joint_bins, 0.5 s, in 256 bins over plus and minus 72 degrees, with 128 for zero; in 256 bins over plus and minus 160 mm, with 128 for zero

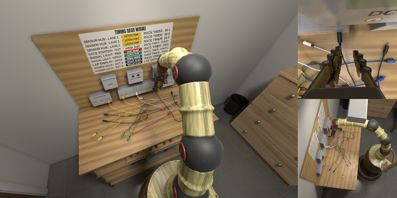R joints 16 20 23 78 3 49 -17, 692 -179 109, 17 0 -99, -2 -100 0, 29. Torso joints 66. Base. Head -22 48. Camera 51 161 776, 62 -25 -74, -37 -93 0

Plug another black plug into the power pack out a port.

142 132 127 124 124 129 147 55 128 128 128 128 128 128
